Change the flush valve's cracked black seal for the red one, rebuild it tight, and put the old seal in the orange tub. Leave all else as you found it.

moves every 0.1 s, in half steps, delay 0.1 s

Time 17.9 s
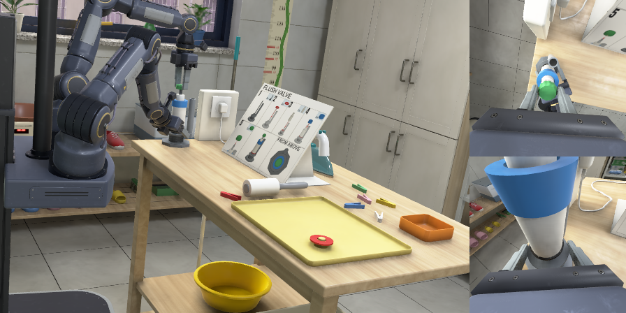C514 R459624809536555575590501456080e432534711 L458579807500600500561500421037e385509782

hold
hold
L499498497500454500500
L499498497500408500500
L499498497500390500500
L499498497502390501500
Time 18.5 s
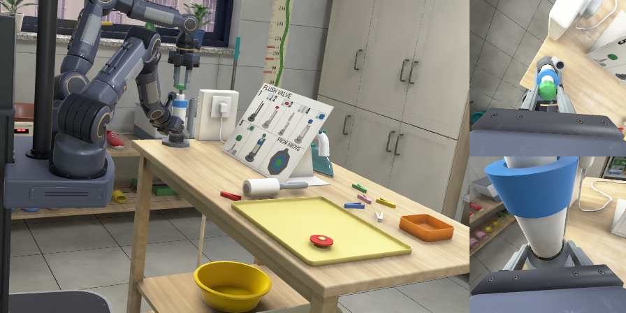C514 R459624809536555575590501457080e432534711 L458579807500600499590500456037e385508782

L497498496502392501500
L497498496500390500500
L499498497500392500500
L499498497500390500500
L499498497500392500500
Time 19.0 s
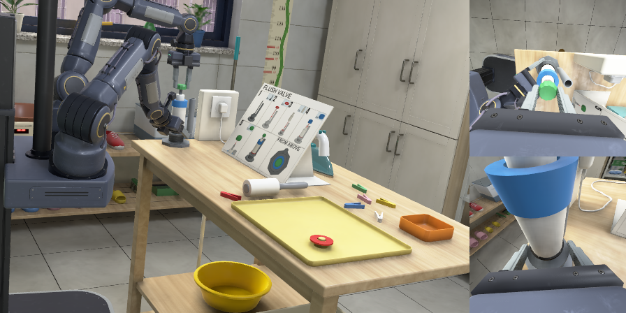C514 R459624809536555576590501456080e432534711 L459579807501600500584500554037e386507779

L497498496499390502500
L499498497499388502500
L497498496500392500500
L497498496500390500500
L497498496500390500500
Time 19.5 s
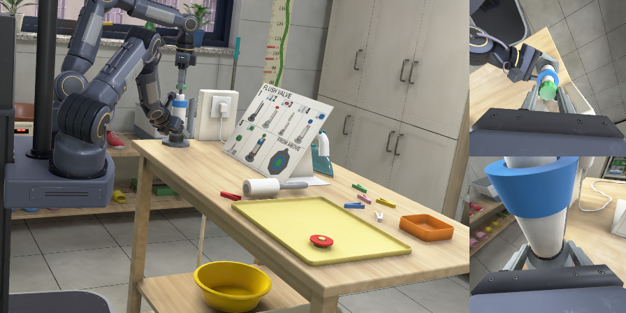C514 R459624809536555576590500457080e432534711 L458579807501600500497500600037e387506776

L499498497499390502500
L499498497499392502500
L499498497500390500500e503500499
L497498496500392500500
L496498498498390499500
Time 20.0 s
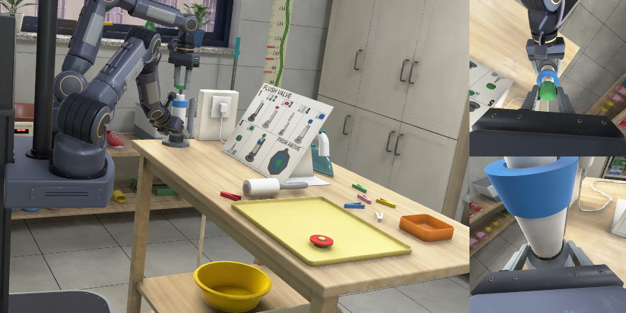C514 R459624809536555576590501456080e433534711 L458579807500600500412500548037e388505775

L499498497500390500500
L499498497500390500500
L499498497500390500500
L499498497500390500500
L499498497500392500500
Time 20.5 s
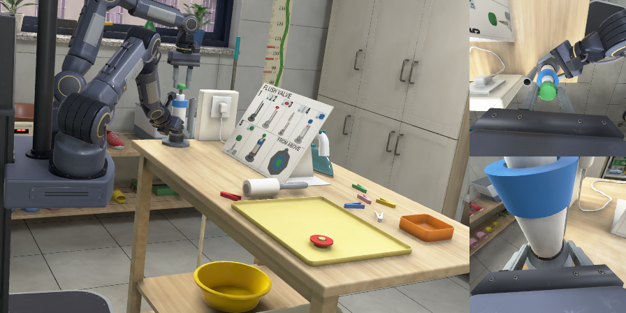C514 R459624809536555575590501457080e432534711 L458579807500600500414500449037e390505772

L499498497500392500500
L497498496500390500500
L499498497500390500500
L499498497500400500510
L499498497500434500500
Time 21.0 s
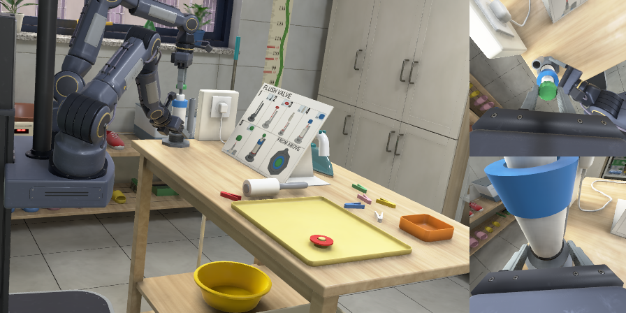C514 R459624809536555575590501456080e432534711 L458579807500600500499500400037e391504769

hold
hold
hold
hold
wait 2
L499498497500546500500
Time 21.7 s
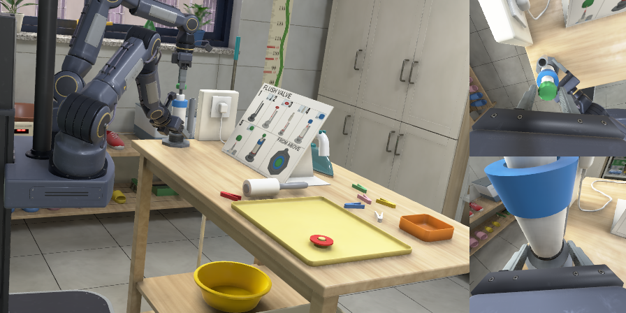C514 R459624809536555575590501456080e432534711 L458579807500600500517500402047e392504769

L499498497500592500500
L499498497500608500500
L497498496501606498500
L497498496501610498500
L499498497502608501500
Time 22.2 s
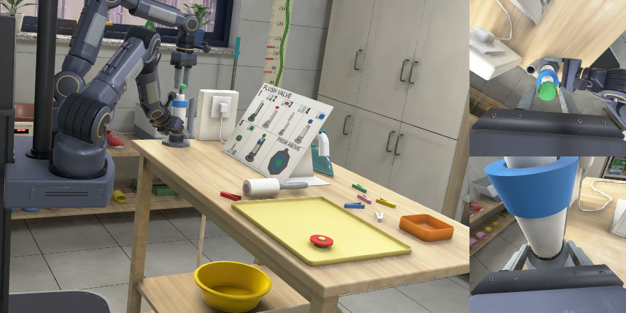C514 R459624809536555575590501456080e432534711 L458579807500600500445500416047e390504771

L499498497502610501500
L499498497500610500500
L498498499500608500500
L499498497500610500500
L499496497500608500500
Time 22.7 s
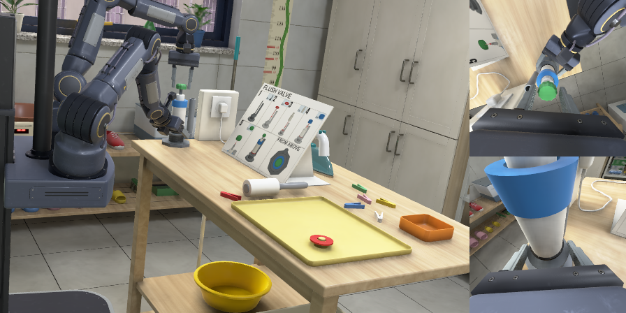C514 R459624809536555575590501456080e432534711 L458579807500600500400500504047e389505773

L499496497500610500500
L499498497500608500500
L499498497500608500500
L497498496500610500500
L497498496500608500500
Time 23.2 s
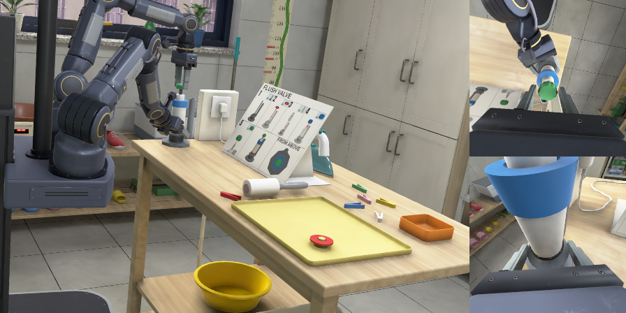C514 R459624809536555575590501456080e432534711 L458579807500600500453500588047e388506776

L499498497501610498500
L499498497501608498500
L499498497502608501500
L499498497502608501500
L499498497500610500500
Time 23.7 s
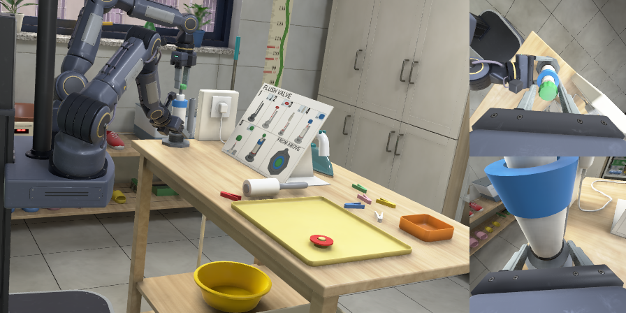C514 R459624809536555575590500456080e432534711 L458579807500600500551500586047e387507778

L499498497500610500500
L498498499500608500500
L499498497500608500500
L499498497501608498500
L499498497501610498500
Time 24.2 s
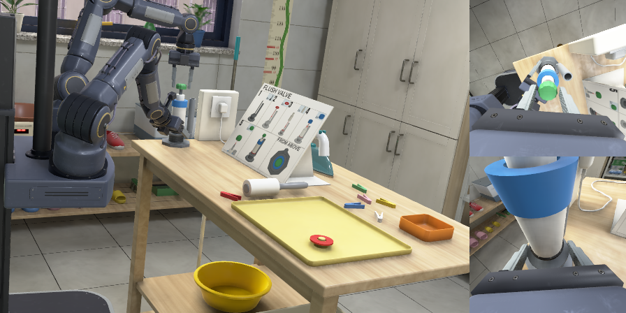C514 R459624809536555575590501457080e432534711 L458579807500600500600500500047e386508781

L497498496500608500500
L497498496500600500500
L498498499500562500500
L499498497500522500500
hold
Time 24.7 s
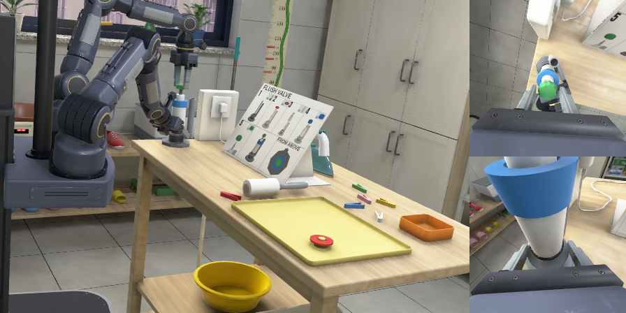C514 R459624809536555575590501456080e432534711 L458579807500600500563500422047e385509783

L499498497500500500479
hold
hold
hold
hold
hold
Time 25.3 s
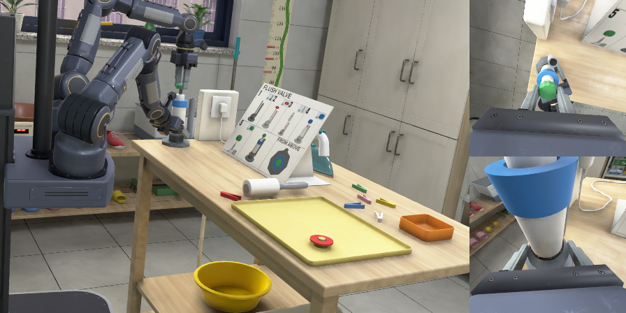C514 R459624809536555575590500456080e432534711 L458579807500600499562500421037e385509783

hold
hold
L499498497500454500500
L499498497500408500500
L499498497502392501500
L499498497502392501500
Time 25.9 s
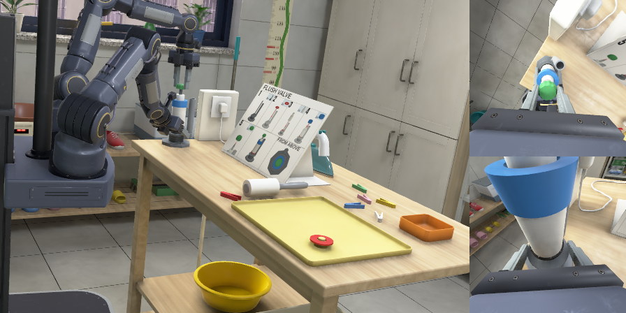C514 R459624809536555575590500457080e432534711 L458579807500600499589500455036e385508782

L499498497500390500500
L496498498500390500500
L497498496500390500500
L499498497502392501500
L499498497501394503500
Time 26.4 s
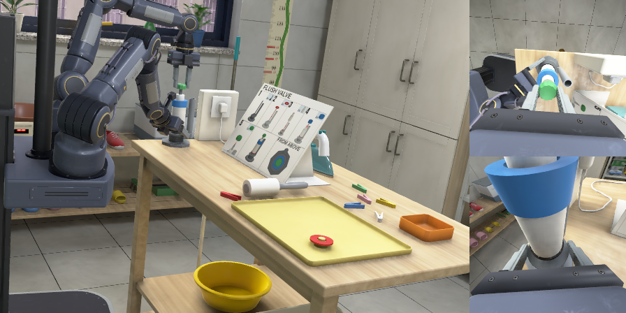C514 R459624809536555576590500457080e432534711 L458579807501600500584500554036e386507779

L499498497499390502500
L497498496500388500500
L497498496500392500500
L497498496499392502500
L499498497499390502500
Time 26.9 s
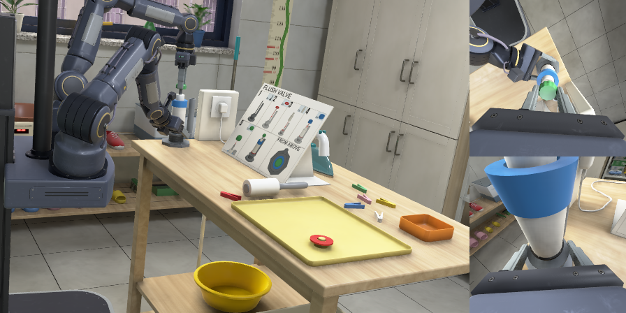C514 R459624809536555576590500456080e432534711 L458579807501600500497500600036e387506777

L499498497500390500500
L497498496500388500500
L497498496500392500500
L499498497498392499500
L499498497498390499500
